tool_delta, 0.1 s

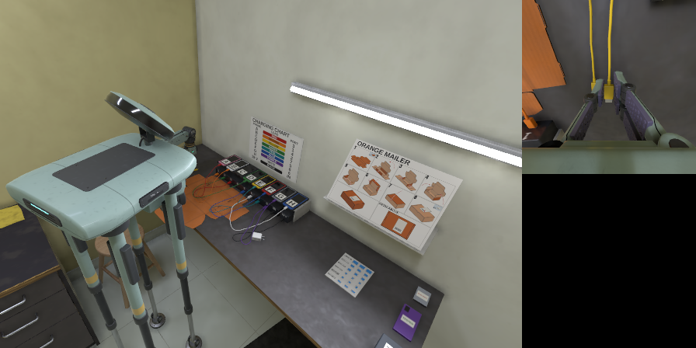R -418 1005 1615, 0 100 1, -63 0 78, 15. Base. Camera 1808, 4 55 84, 100 -8 0

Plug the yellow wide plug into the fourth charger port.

R512486451501500500493
